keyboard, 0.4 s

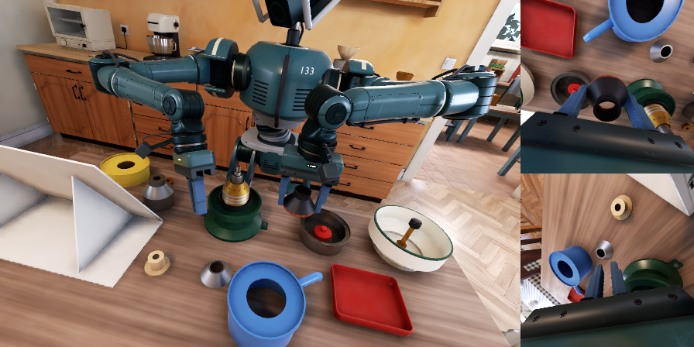R -87 344 373, 20 91 -37, -52 42 74, 14. L 125 313 385, 0 100 0, -98 0 17, 69. Base. Camera 481, 7 54 84, 99 -13 0

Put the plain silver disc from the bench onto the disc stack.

R> d46 f32 s47 k6 e2 l5 L> d67 f38 s47 x10
